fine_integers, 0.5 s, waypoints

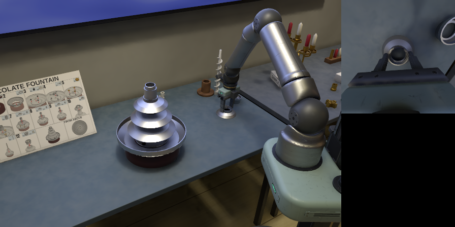R 191 -529 34, 1 0 -100, -78 -63 0, 57. Base. Camera 476 828 874, 0 -84 -54, -100 -1 1
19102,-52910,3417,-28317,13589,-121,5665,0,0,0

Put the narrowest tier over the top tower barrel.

20769,-51521,7746,-28318,13613,-91,4422,23,11,0
